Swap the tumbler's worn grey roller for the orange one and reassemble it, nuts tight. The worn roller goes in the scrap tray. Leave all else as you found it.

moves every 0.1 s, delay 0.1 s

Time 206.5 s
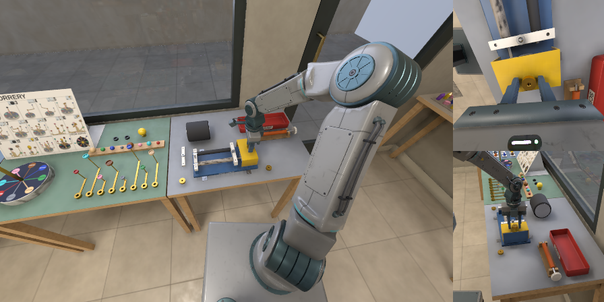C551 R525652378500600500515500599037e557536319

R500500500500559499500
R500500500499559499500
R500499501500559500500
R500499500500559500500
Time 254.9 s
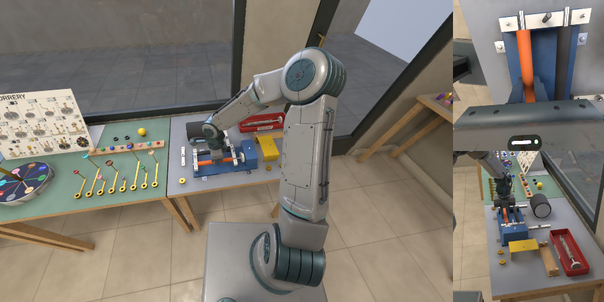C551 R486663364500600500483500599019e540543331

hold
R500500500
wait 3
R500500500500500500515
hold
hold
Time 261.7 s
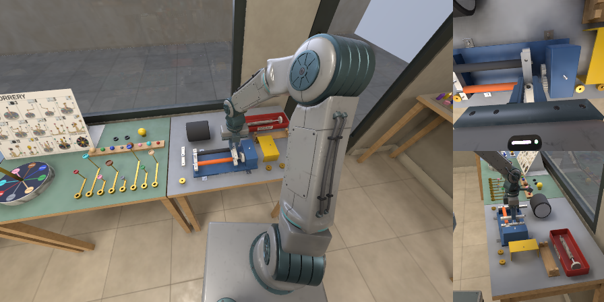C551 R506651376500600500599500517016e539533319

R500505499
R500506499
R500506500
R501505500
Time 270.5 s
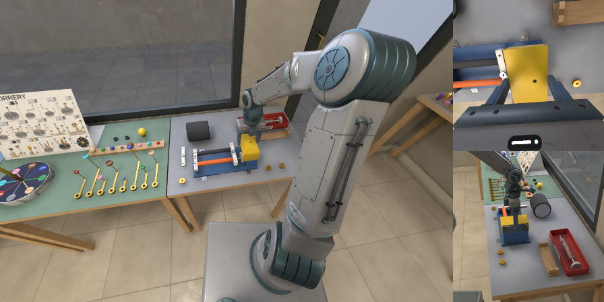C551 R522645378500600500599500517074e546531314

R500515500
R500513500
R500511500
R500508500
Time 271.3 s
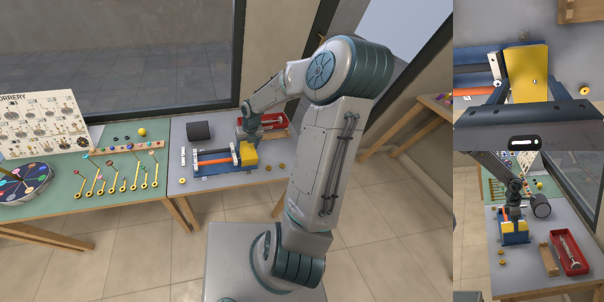C551 R522654378500600500599500517074e546534319

R500501500500500500500
hold
R500501500500500500511
hold
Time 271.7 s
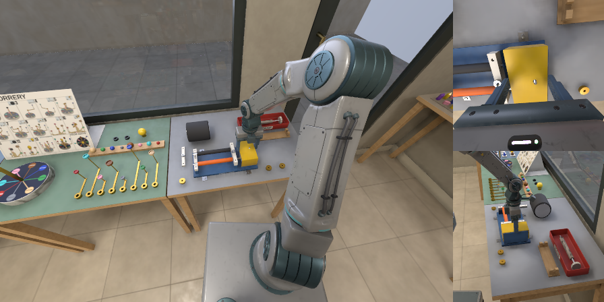C551 R522654378500600500599500517085e546534319

hold
hold
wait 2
R500497500
R500494500
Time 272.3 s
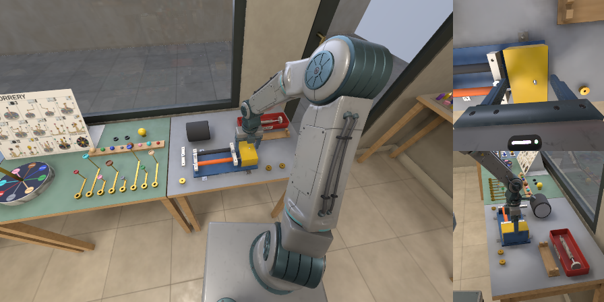C551 R522654378500600500599500517085e546534319

R500491500
R502489499500499500500
R511486497500491500500
R521486494500483500500
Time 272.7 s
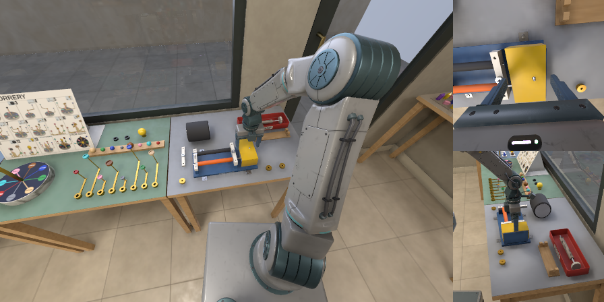C551 R524649377500600500597500523085e547532315

R532492490500475501500
R539500487500470501500
R543506487500468500500e528500488
R542509487500467500500
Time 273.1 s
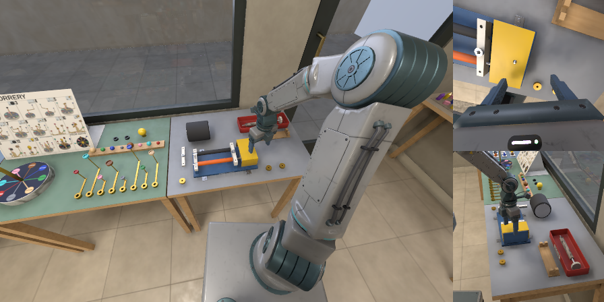C551 R540648372500600500580500561085e557530309

R541513487500466500500
R540516488500466500500
R538520488500467500500
R536523489500468500500
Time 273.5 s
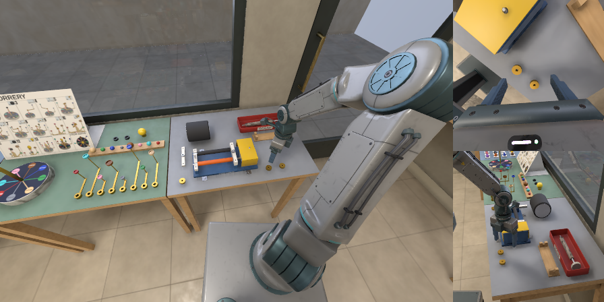C551 R558655367499600500540500592085e569533307

R526524492500472500500
R516524495500479499500
R507518498500489499500
R502511499
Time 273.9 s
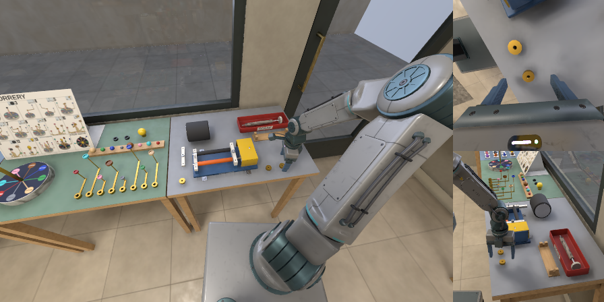C551 R565665364500600499509501600085e578539309

R500505500501500500500
hold
R500500500
hold
R500500500500500500460
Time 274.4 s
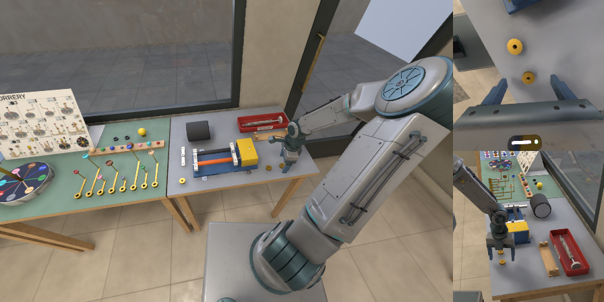C551 R566666364500600500509500600085e578539310

R500500500500500500460
R500500500500500500472
hold
R500501500
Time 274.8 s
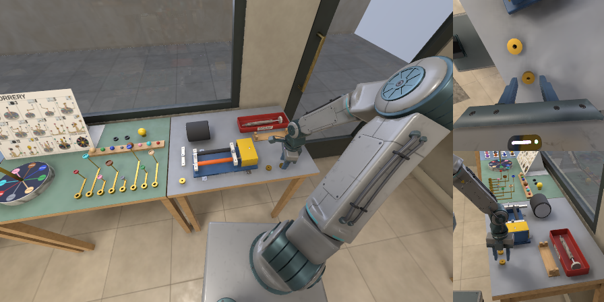C551 R566666364500600500509500600043e578539310

R500507500
R500513500
R500513500499500500500
R500509499
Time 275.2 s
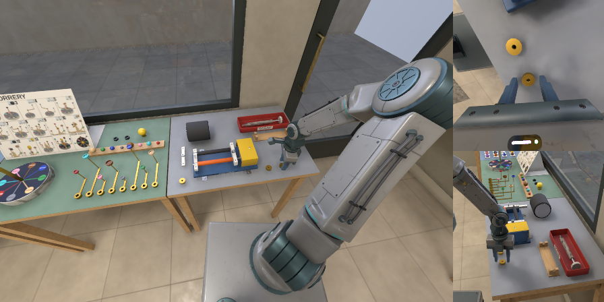C551 R566670364500600500509500600043e579541313

R500505499
hold
hold
hold
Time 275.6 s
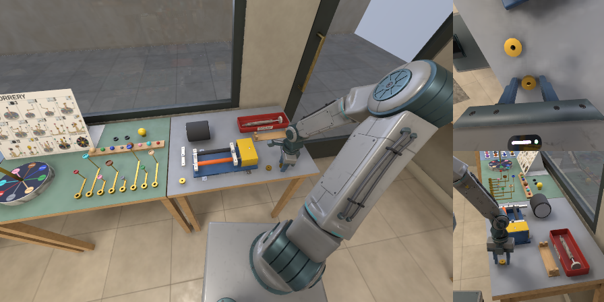C551 R566672364500600500509501600043e579542314

R500500500500500500460
R500500500500500500460
R500500500500500500472
hold
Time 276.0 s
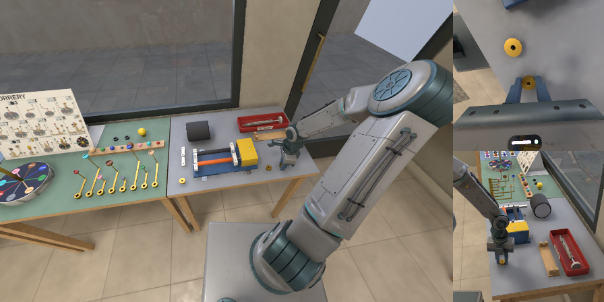C551 R566672364500600499509501600026e579542314

R500497501500495500500
R500491501500487500500
R495483502500479500500
R485476505501472500500
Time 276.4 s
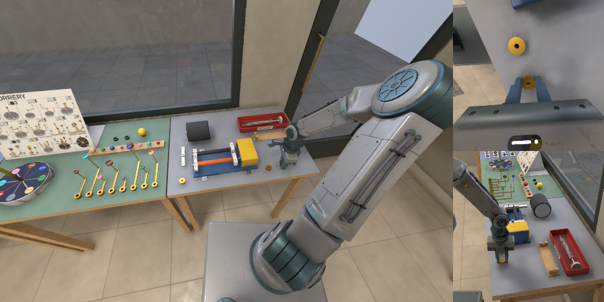C551 R565668365500600500491500600026e579541312

R474472508500468500500
R465471511500467500500e497495496
R459472514500467500500e496498501
R457474515500467500500
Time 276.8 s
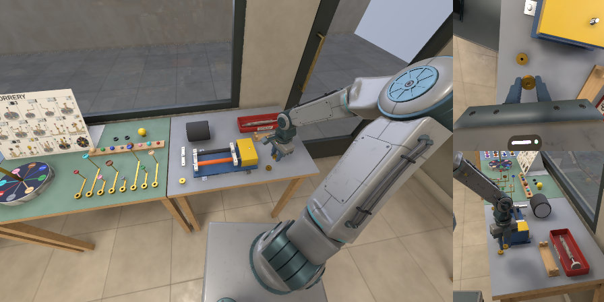C551 R551656369501600500444500583026e578539309

R455476515500467501500
R454479515500468501500
R458486514500471500500
R465497512500475500500
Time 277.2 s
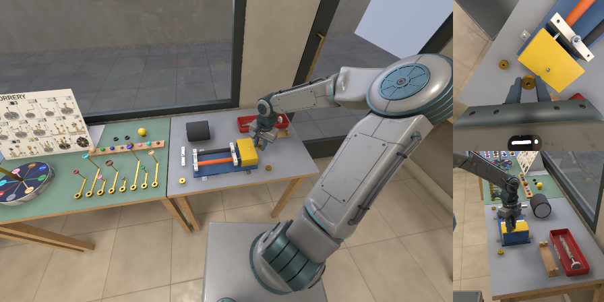C551 R531647376501600500412501548026e574540316

R477506508500483501500
R490509503
R498506500
R500503499
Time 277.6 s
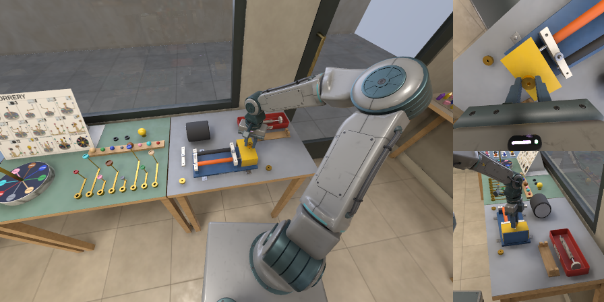C551 R525649378500600500406500534026e573544321

hold
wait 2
R501501500
R501503501
R500504500
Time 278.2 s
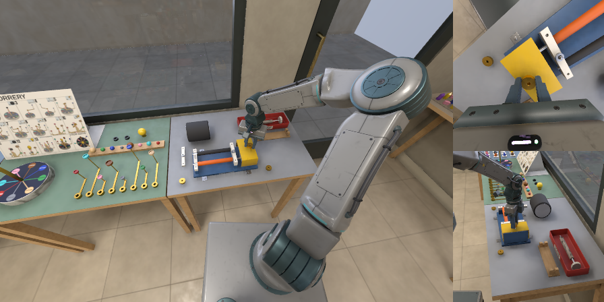C551 R525650378500600500406500535026e574544321

R500504500
R500503500
R500503500500504500500
R500503500500525500500
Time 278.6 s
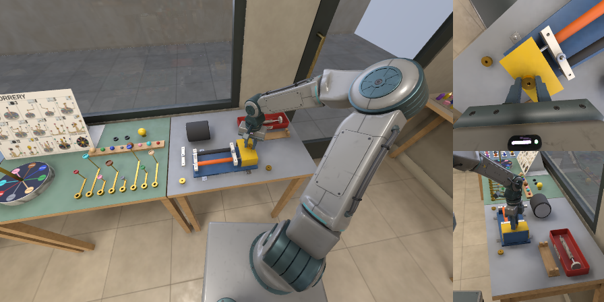C551 R525651378500600500406500535026e573545322

R500503500500547500500
R500503500500557500500
R500503500500560499500e478489497
R500503500500560499500
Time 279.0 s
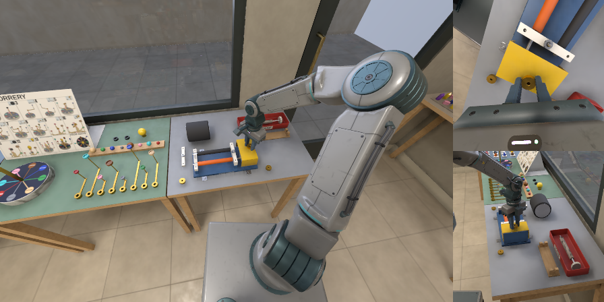C551 R525651378500600500449500586026e564539320

R500503500500560500500
R500503499500560500500
R500503499500560500500
R500503499500561500500
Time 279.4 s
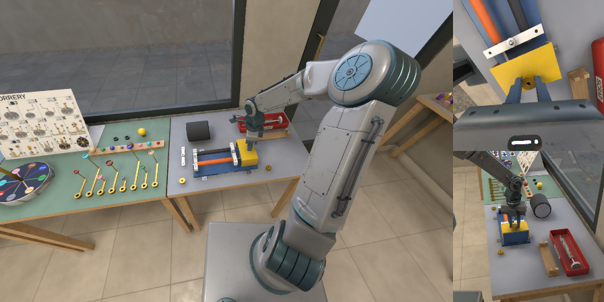C551 R525651378500600500536500593026e555535318

R500503499500561500500
R500503499499560500500
R500503499499560500500e484497500
R500503499500560500500
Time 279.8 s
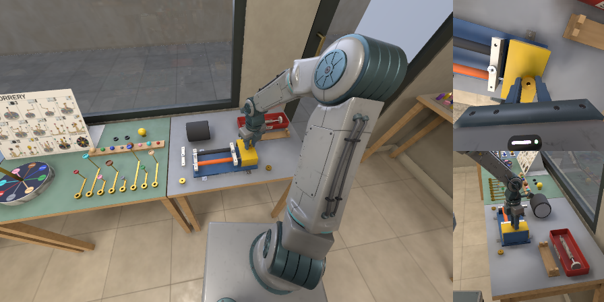C551 R525651378500600500595500530026e546533317

R500503499500560500500
R500503499499560500500
R500503499499560500500
R500503499500560500500
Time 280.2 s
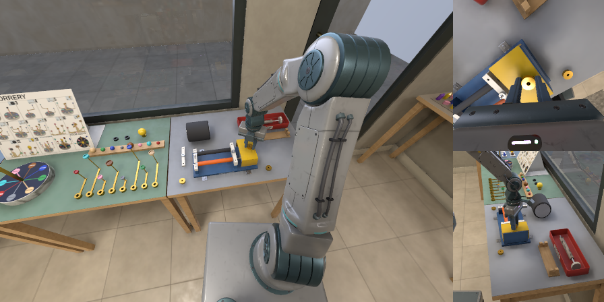C551 R525652378500600500583500445026e539532316

R500503499500560500500e486500499
R500503499500560500500
R500502499500561500500
R500502499500561500500
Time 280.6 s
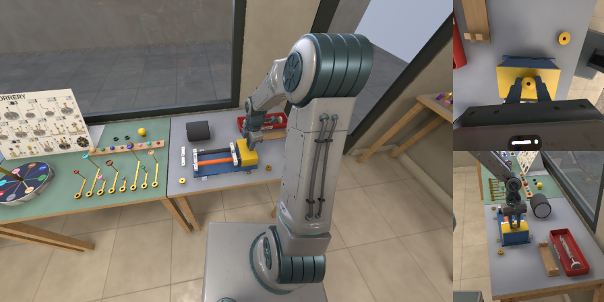C551 R525652378500600501509501400026e532531315

R500502499500560500500
R500502499500560500500
R500502499500556500500
R500502499500535500500
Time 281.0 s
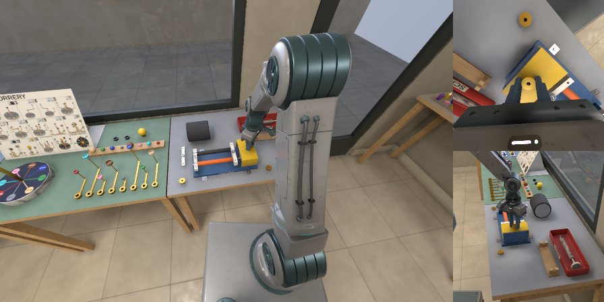C551 R525652378500600500428500431026e525532315

R500502500500513500500
hold
hold
R500500500
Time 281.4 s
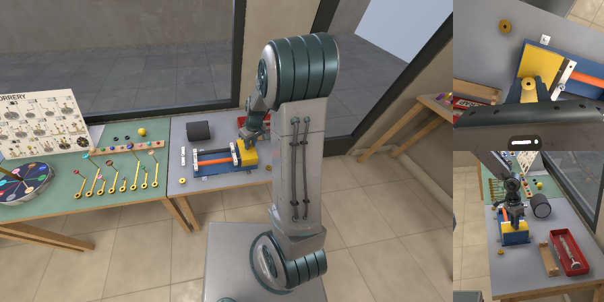C551 R525652378500600500415500447026e524532315

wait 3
R500501500500475500511
R500502500500450500500
R500502500499442500500
R500501500500441500500
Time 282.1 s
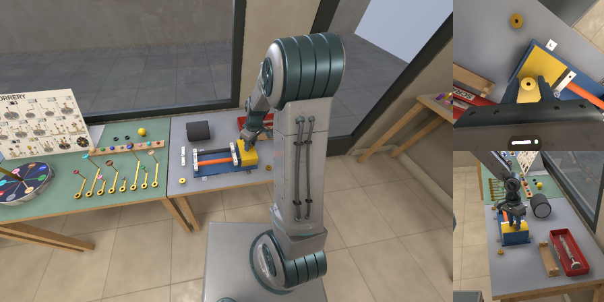C551 R525652378500600500449500414037e528532315

R500500499500441500500
R500500499500441500500
R500500500500441500500
R500500500499441500500
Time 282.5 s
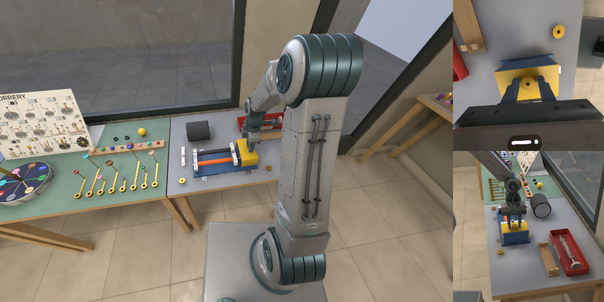C551 R525652378501600500535500406037e535531316

R500500500499441500500e519502503
R500500500500441501500
R501500500500441501500
R500500500500441500500
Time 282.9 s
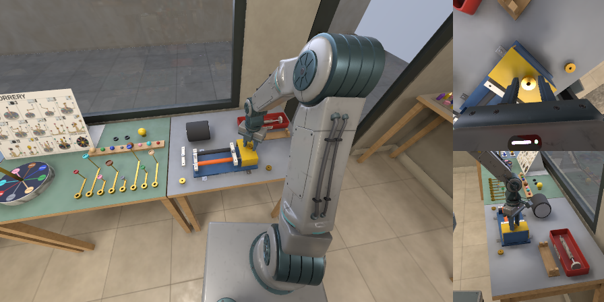C551 R525652378500600500595500469037e542532317

R500500500500441500500
R500500500499441500500
R500500500499441500500
R500500500500441500500
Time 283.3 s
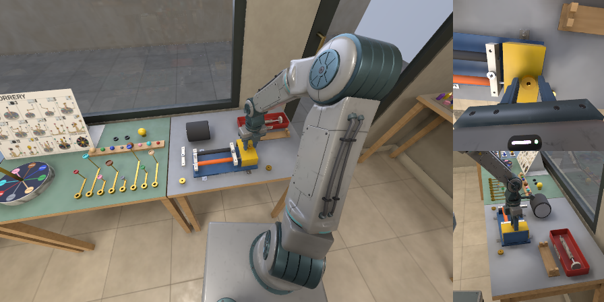C551 R525652378500600500584500555037e549534318

R500500500500441501500e522506503
R500500500500441500500
R501500501500441500500
R500500500500440500500
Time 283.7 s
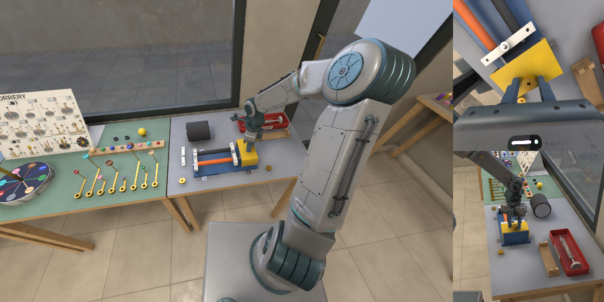C551 R525652378501600500510500600037e558537319

R500500500500441500500
R500501500500441501500e525513505
R500501500499441501500
R500500500500445500500
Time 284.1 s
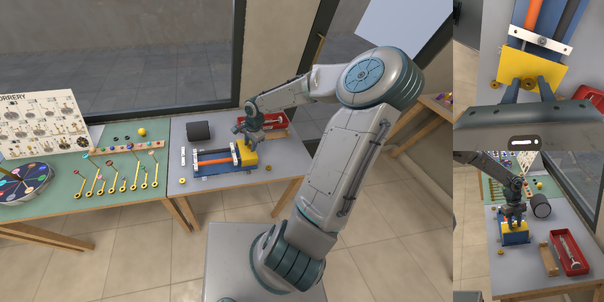C551 R525652378500600500428500569037e569542321

R500500500500466500500
R500500499500488500500
R500500500
hold
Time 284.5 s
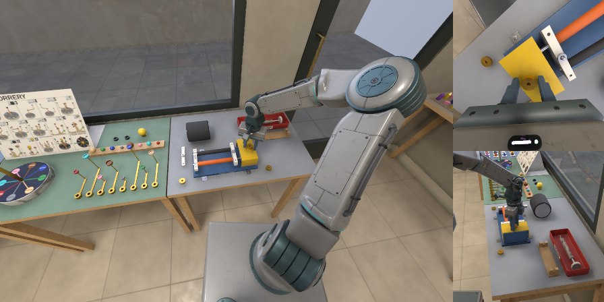C551 R525652378500600500406500534037e572544322

R500500500500504500463
R500500500500525500500
R500500500500548500500
R500500499500558500500e480488496
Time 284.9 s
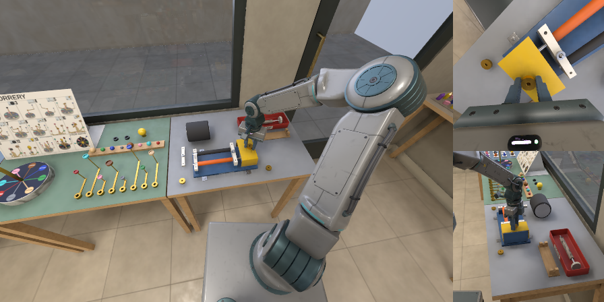C551 R525652378500600500418500557028e567541321

R500500499500559500500
R500500499500559500500
R500500499500559499500
R500500499500559499500
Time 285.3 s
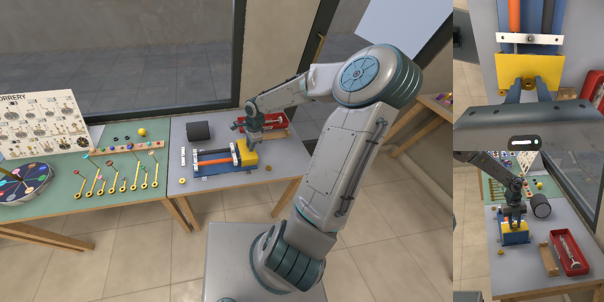C551 R525652378500600500493500600028e558537319

R500500499500559500500
R500500499500559500500
R500500499500560500500
R500500499499560500500e484497498
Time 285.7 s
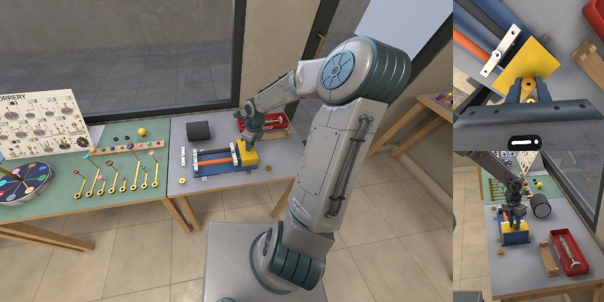C551 R525652378500600500573500568028e549534318

R500500499499559499500
R500500499500559499500
R500500499500559500500
R500499499500559500500
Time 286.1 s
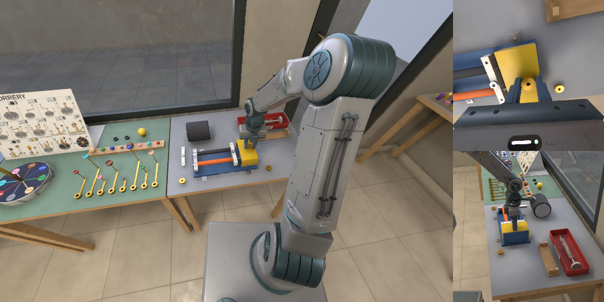C551 R525652378500600500599500485028e542532317

R500499499500559500500
R500499499500559500500
R500499499499559500500e487499499
R500499499499559500500
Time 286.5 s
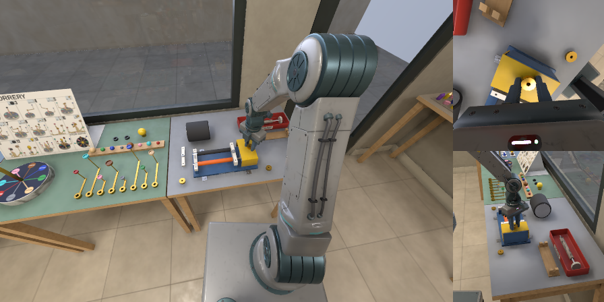C551 R525652378500600501550501414028e535532316

R500499499500559500500
R500499499500559499500
R500499499499560500500
R500499499499560500500
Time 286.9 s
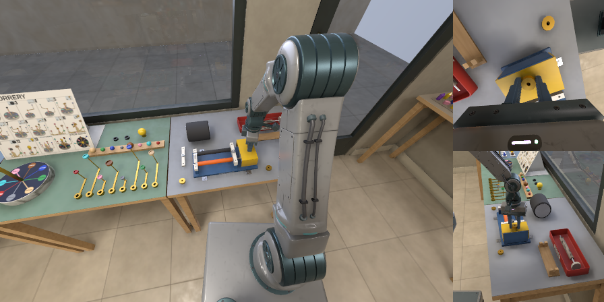C551 R525652378500600500464500407027e528532315

R500499499500555500500
R500499499500534500500
hold
R500499499499502500500
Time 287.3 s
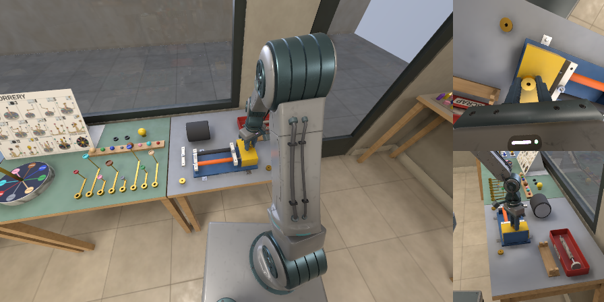C551 R525653378500600501415500447027e523532315

hold
hold
R500499499500474500510
R500499499500450500500e517498501
